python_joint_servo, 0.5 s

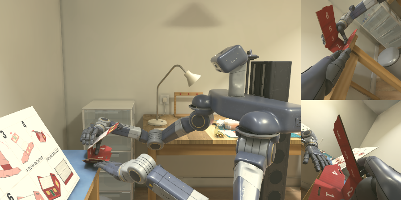R joints 41 62 -44 56 125 -79 -68, 598 -164 865, 16 77 -62, 24 59 78, 72, tips 16 6 123, 21 94 125, 4 93 125, -12 94 122, -27 94 107. L joints 42 60 -70 97 81 -52 -36, 531 25 778, 32 -32 -89, -26 87 -41, 29, tips 56 -104 74, 27 -143 97, 5 -152 103, -17 -145 98, -40 -123 85. Torso joints 341. Base. Camera 563 858 1231, -20 -97 -15, -98 21 0
right.servo_j([0.707, 1.087, -0.770, 0.986, 2.177, -1.378, -1.193])
right.gripper.move(0.072)
right.move_thumb(0.016, 0.006, 0.123)
right.move_index(0.021, 0.094, 0.125)
right.move_middle(0.004, 0.093, 0.125)
right.move_ring(-0.012, 0.094, 0.122)
right.move_little(-0.027, 0.094, 0.107)
left.servo_j([0.740, 1.041, -1.215, 1.687, 1.417, -0.908, -0.620])
left.gripper.move(0.029)
left.move_thumb(0.056, -0.104, 0.074)
left.move_index(0.027, -0.143, 0.097)
left.move_middle(0.005, -0.152, 0.103)
left.move_ring(-0.017, -0.145, 0.098)
left.move_little(-0.040, -0.123, 0.085)
torso.move(0.341)
base.move(0.000, 0.000, 0.000)

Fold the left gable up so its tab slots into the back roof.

right.servo_j([0.703, 1.079, -0.771, 0.976, 2.173, -1.383, -1.210])
right.gripper.move(0.089)
right.move_thumb(0.013, -0.010, 0.121)
right.move_index(0.021, 0.094, 0.126)
right.move_middle(0.004, 0.094, 0.125)
right.move_little(-0.028, 0.096, 0.107)
left.servo_j([0.638, 1.113, -1.155, 1.488, 1.592, -0.949, -0.798])
left.gripper.move(0.030)
left.move_middle(0.002, -0.155, 0.100)
left.move_ring(-0.018, -0.145, 0.098)
